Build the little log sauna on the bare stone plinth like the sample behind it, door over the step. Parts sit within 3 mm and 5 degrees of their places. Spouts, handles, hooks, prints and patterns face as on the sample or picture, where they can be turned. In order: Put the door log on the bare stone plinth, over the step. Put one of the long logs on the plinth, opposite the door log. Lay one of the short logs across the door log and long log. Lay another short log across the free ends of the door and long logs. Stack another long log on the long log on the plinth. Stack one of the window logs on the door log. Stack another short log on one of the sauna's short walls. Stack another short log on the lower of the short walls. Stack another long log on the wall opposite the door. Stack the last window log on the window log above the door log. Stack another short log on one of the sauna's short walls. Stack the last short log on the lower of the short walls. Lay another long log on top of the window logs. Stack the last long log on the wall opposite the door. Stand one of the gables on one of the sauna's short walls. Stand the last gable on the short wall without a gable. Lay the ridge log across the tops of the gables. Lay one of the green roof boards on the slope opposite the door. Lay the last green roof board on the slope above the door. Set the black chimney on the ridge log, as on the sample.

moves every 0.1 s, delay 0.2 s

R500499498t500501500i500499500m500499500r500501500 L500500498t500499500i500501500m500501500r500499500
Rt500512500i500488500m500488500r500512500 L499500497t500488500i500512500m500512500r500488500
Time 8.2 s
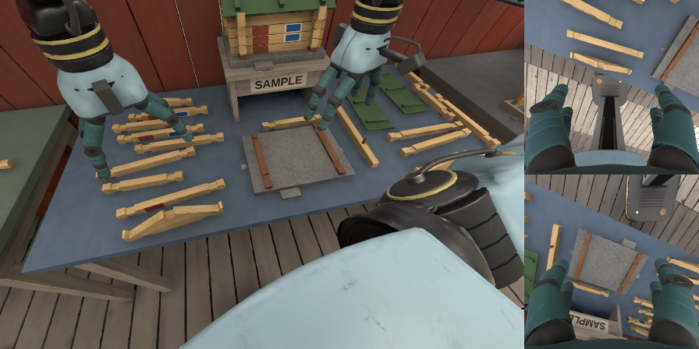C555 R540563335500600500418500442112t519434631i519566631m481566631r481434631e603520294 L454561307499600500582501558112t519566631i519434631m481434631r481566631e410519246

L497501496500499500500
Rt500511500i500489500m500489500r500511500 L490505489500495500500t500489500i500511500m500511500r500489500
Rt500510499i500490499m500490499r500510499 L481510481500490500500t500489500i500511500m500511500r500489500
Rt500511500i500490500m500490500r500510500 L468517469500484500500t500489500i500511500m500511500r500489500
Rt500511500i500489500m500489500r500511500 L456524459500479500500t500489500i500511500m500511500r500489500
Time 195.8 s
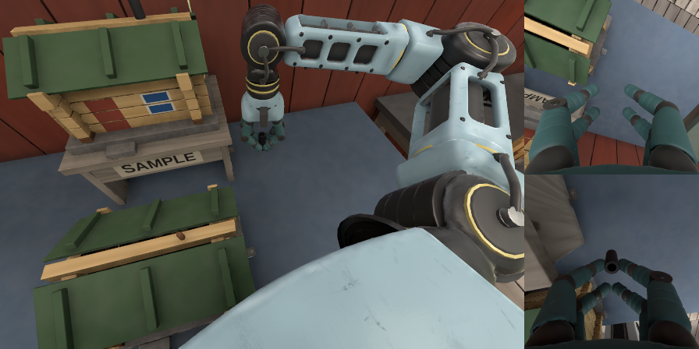C555 R501587334500600502600500506014t519486631i519515631m481508628r481492628e577541331 L397557269500600500420500440033t519525631i519476631m481475631r481524631e389523196

R468471425498493500500
R466471426499493500500
R465470427499493500500
R463471428499493500500
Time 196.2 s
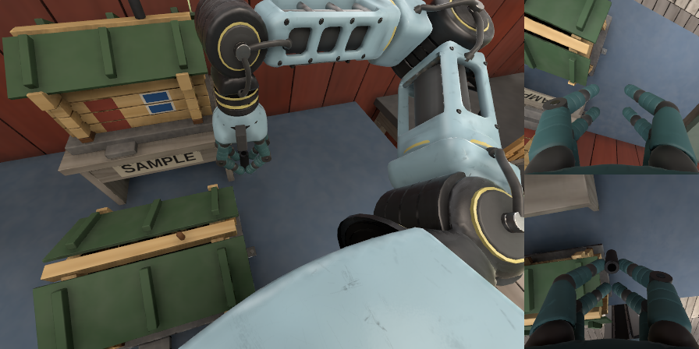C555 R492577310500600501599500514014t519486631i519515631m481508628r481492628e564532333 L397557269500600500420500440033t519525631i519476631m481475631r481524631e389523196

R463471430498494500500e432466482
R465474435498494500500
R469478443498495501500
R477488457498496501500
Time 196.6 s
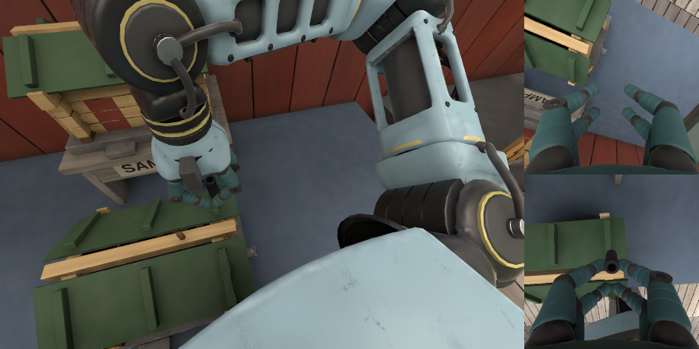C555 R480568288500600501598499521014t519486631i519515631m481508628r481492628e542521331 L397557269500600500420500440033t519525631i519476631m481475631r481524631e389523196

R484499470
R492507483499498501500
R497510492
R500508497
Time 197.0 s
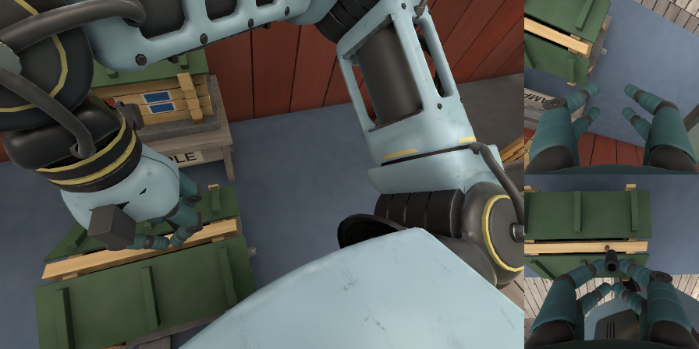C555 R472563273500600500597500526014t519486631i519515631m481508628r481492628e528515325 L397557269500600500420500440033t519525631i519476631m481475631r481524631e389523196

hold
hold
hold
hold
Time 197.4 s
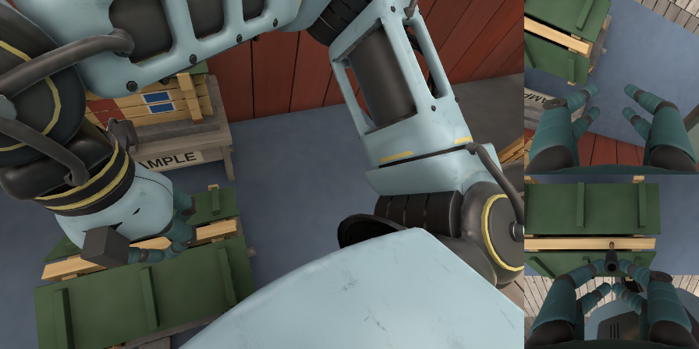C555 R471566271500600500596500527014t519486631i519515631m481508628r481492628e526515324 L397557269500600500420500440033t519525631i519476631m481475631r481524631e389523196

hold
hold
R503500501
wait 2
R502500500
hold
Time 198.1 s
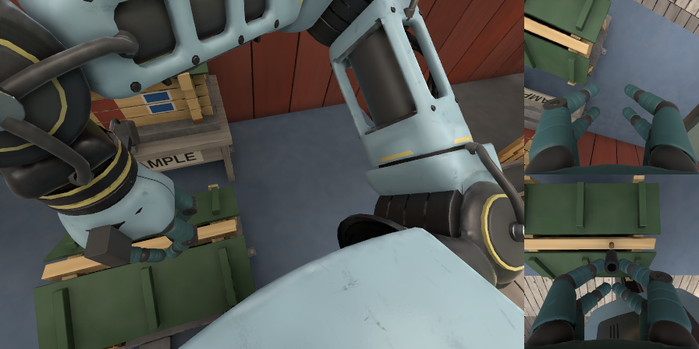C555 R471566271500600500596501527014t519486631i519515631m481508628r481492628e526515324 L397557269500600500420500440033t519525631i519476631m481475631r481524631e389523196

hold
R501502502498500500500
R500505505496500499500
R499508509494501499500
R499509510494501499500
R500509508495501499500
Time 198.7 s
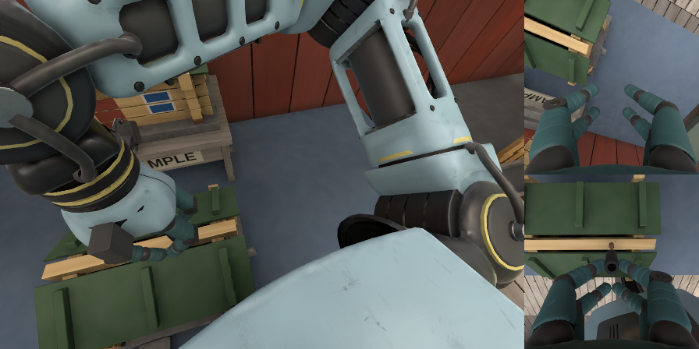C555 R471567272500600498596501526014t519486631i519515631m481508628r481492628e526516325 L397557269500600500420500440033t519525631i519476631m481475631r481524631e389523196

R501508505
R501509501
R501510500
R501511499
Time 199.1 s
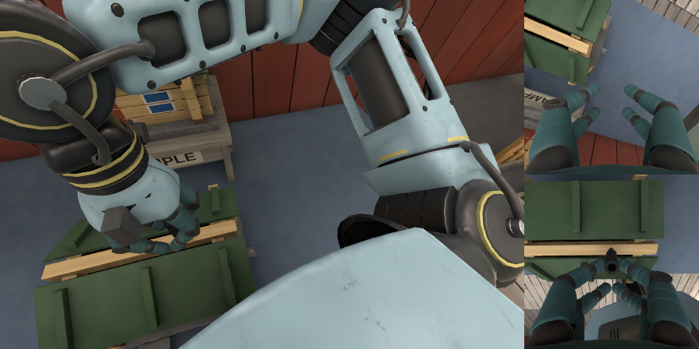C555 R470570274501600492597501526014t519486631i519515631m481508628r481492628e528520327 L397557269500600500420500440033t519525631i519476631m481475631r481524631e389523196

R502511500
R502509500
hold
hold
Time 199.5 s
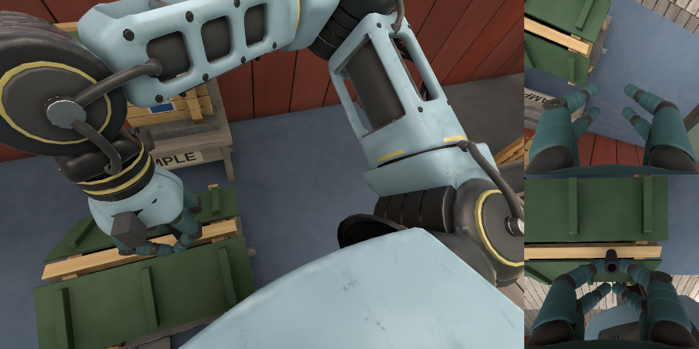C555 R470573274501600492597501526014t519486631i519515631m481508628r481492628e528522328 L397557269500600500420500440033t519525631i519476631m481475631r481524631e389523196

hold
Rt500502499i500495498
Rt500499500i500501500
Rt500498500i500502500m500502500r500498500
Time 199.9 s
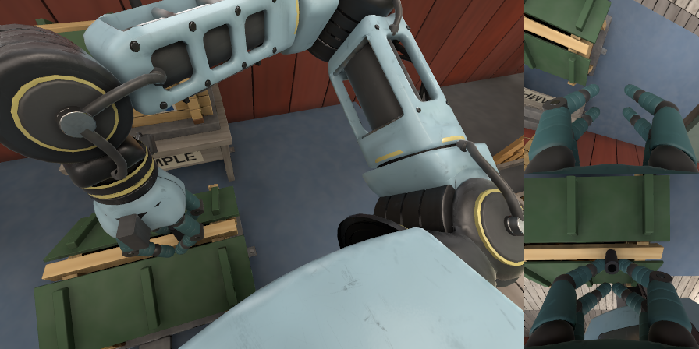C555 R470575274501600492597501526014t519486631i519515631m481508628r481492628e527522328 L397557269500600500420500440033t519525631i519476631m481475631r481524631e389523196

R501499500t500496500i500504500m500505500r500495500
R501495500t500491500i500509500m500512501r500488501
R502488500i500508500m500513502r500488502
R507477501m500511502r500489502
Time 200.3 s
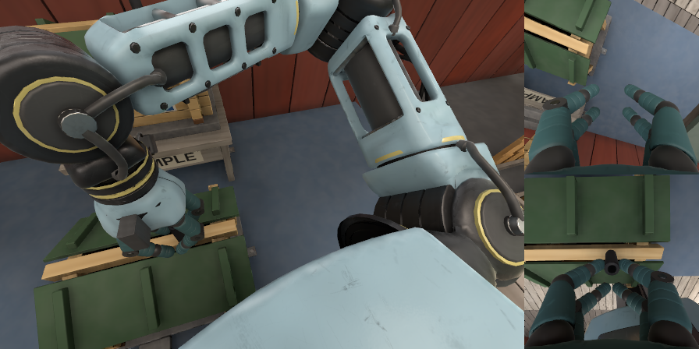C555 R470575274501600492597501526018t519483631i519517631m481510628r481490628e528522328 L397557269500600500420500440033t519525631i519476631m481475631r481524631e389523196

R514467502i500502500m500507502
R530465503m500504501r500496501
R545470503e539491504
R561478503r500498501
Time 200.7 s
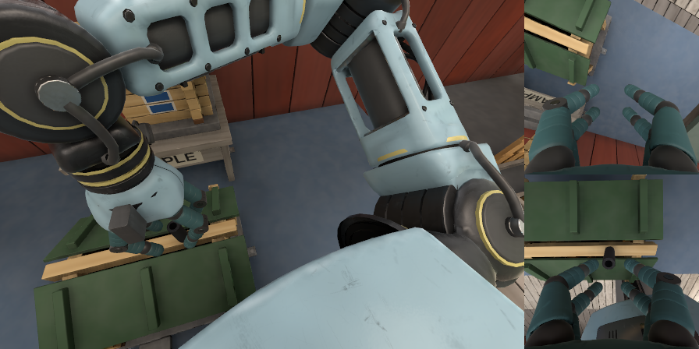C555 R472569275501600492597501525033t519475631i519525631m481522630r481478630e529520328 L397557269500600500420500440033t519525631i519476631m481475631r481524631e389523196

R569483503m500501500
R567487502
R558490502
R541493501
